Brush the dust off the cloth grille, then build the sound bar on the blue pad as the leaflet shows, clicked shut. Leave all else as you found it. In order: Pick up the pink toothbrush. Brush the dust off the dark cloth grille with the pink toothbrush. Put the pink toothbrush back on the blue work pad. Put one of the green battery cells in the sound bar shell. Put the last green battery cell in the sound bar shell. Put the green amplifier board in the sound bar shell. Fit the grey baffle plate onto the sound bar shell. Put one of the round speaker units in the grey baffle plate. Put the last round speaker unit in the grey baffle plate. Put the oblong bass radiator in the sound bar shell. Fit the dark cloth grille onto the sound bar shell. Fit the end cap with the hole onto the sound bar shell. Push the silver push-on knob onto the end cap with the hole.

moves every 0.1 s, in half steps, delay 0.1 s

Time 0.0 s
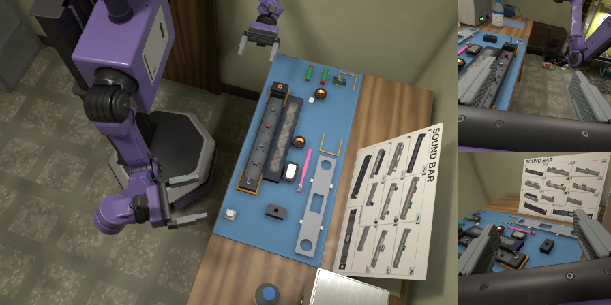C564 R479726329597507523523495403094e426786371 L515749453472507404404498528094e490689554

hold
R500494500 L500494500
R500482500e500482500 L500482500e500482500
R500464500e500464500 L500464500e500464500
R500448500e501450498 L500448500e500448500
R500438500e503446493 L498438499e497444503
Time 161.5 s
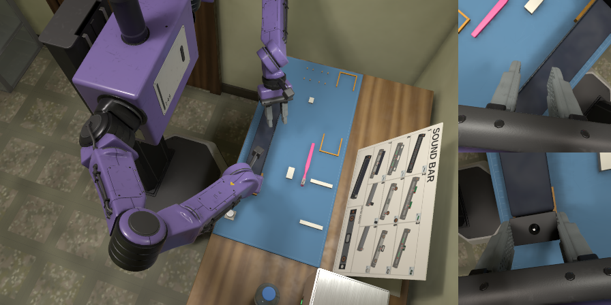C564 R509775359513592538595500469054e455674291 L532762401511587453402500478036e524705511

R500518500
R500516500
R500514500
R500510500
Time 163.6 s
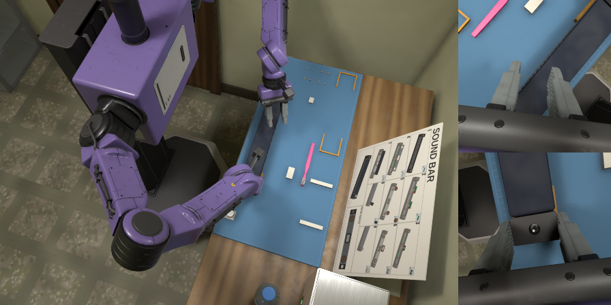C564 R509776359512592538595500469067e455675291 L532762401511587453402500478036e524705511

R500494500 L497500492
R500480500 L487498480500504500500
R505458493 L471496454500508500500
R513434484500504500500 L454494423500514500500
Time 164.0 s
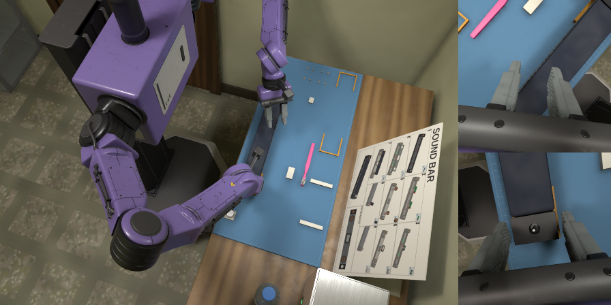C564 R509775359513592537595500469066e455674291 L531762400511587452402500478036e525705509

R531420461500510500500 L438496397500518500500e546516396
R553416433500518500500 L428498380500520500500e545522374
R571418410502524501500 L424502374500520500500
R583424396502526501500 L422506373500520500500
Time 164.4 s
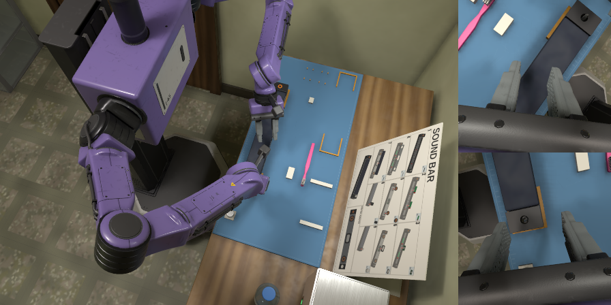C564 R514763353515592537593499464066e447671289 L522762385506587452401500488036e532707494

R588432389502528501500 L423512376500522500500
R590440390501528498500 L423518376498522499500
R578452402501526498500 L424522379498522499500
R560468425500520500500 L427526382498520499500
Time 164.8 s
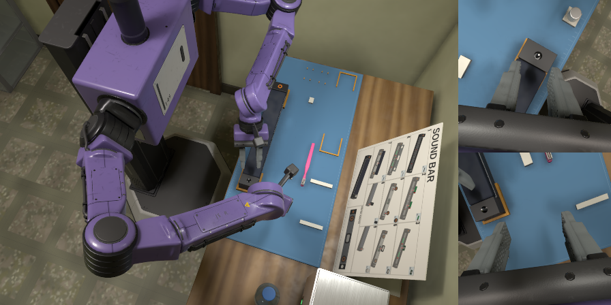C564 R528751334521591535586500449066e443671288 L508763363500588452400500500036e535710469

R538480453500512500500 L437524399498518499500
L454520423498512499500
R506496491 L469512453498508499500
L486506477
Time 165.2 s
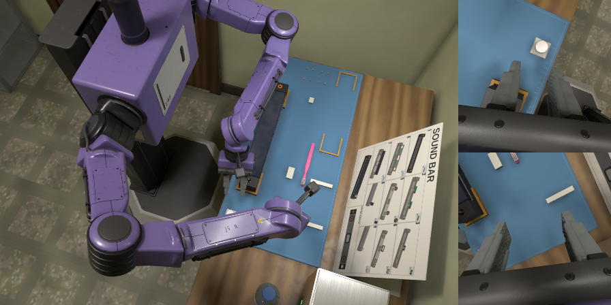C564 R536746324524591533581500442066e445671288 L497768345495588452401500511036e531713449

hold
hold
hold
hold
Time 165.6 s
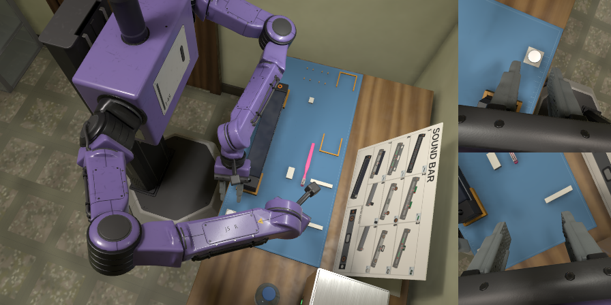C564 R537746324524591533581500441066e445671288 L495768342494587452401501513036e530713446

hold
R499500502
R499502502
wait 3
L500510496e494514498
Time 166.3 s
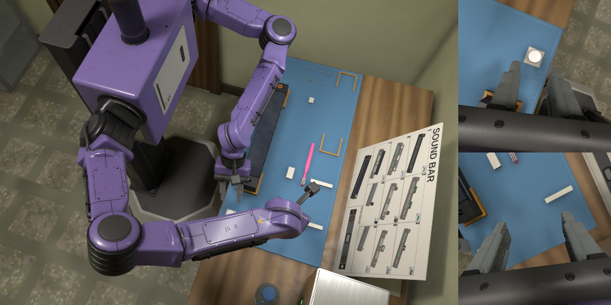C564 R536746324524591533581500441066e445671288 L495768342494587452401501513036e530713446

L498524488
L496544477501500503500
L494558467
L495560465
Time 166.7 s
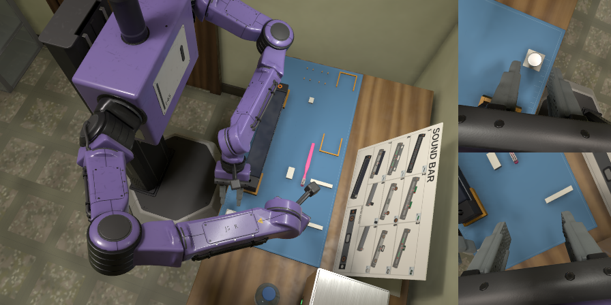C564 R536746324524591533581500441066e445670288 L495773339494588452401500513036e528716444

L495554470
L498538478498500499500
L499524487
L500512494
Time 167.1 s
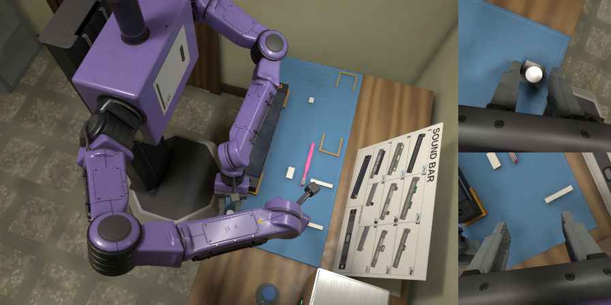C564 R536746324524591533581500441066e445670288 L494782334493588452401499513036e524721440

hold
hold
L500498500500500500464
hold
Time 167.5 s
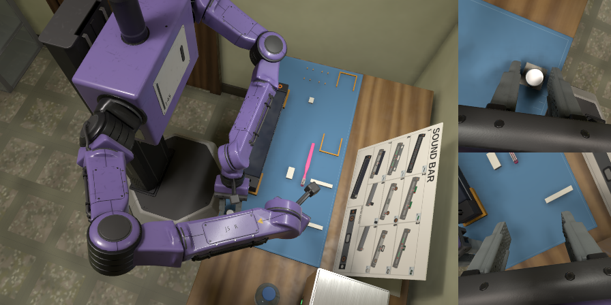C564 R536746324524591533581500441066e445670288 L494783334493587452401500513036e523722439

hold
L500500500
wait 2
L499488502
L500474504
L510454519500496500500
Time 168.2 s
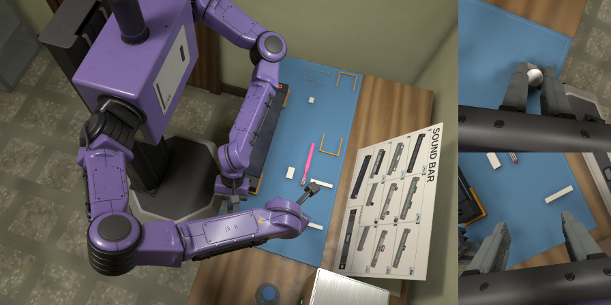C564 R536746324524591533581500441066e445670288 L494783334493587452401500513020e523722439

L519440538500494500500
L537436569500488500500
L547440592500486500500
L555450609502482501500
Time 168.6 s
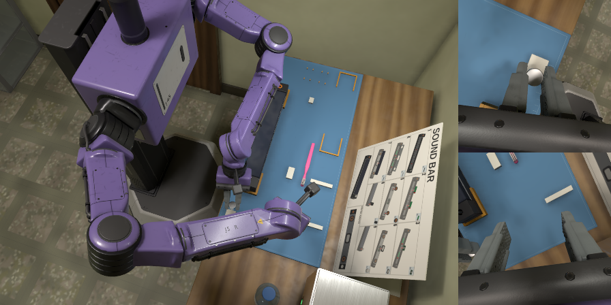C564 R536746324524591533581500441066e445670288 L497774339495587451400500510020e528717445

L557464609502482501500e530478612
L547480592502486501500e518488594
L533492567502490501500
L517498537
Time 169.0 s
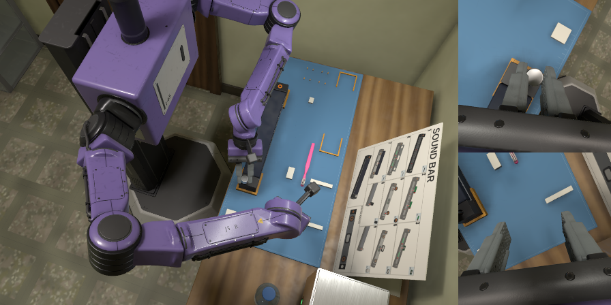C564 R536746324524591533581500441066e445671288 L506766357500587451400500499020e534712463

hold
hold
hold
hold
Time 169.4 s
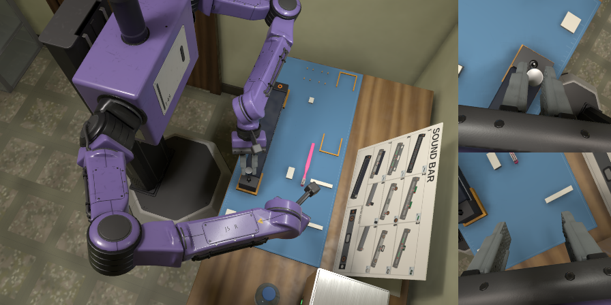C564 R536746324524591533581500441066e445671288 L509766362501588452400500497020e535712468

L501502492
L502504484
L501508477499500497500
L502512475
L500516483
